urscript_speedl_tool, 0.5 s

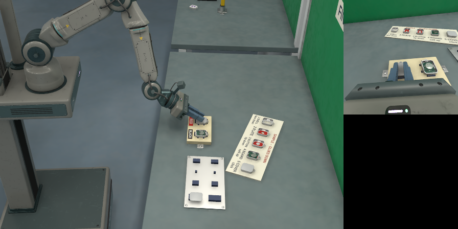R 110 1060 1411, 85 53 -6, -7 0 -100, 14. Camera 1101, 0 60 80, 100 0 0

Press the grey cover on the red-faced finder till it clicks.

speedl(in_tool([0.036, 0.015, -0.025, 0.00, 0.00, 0.00]), a=5)
rq_move(222)
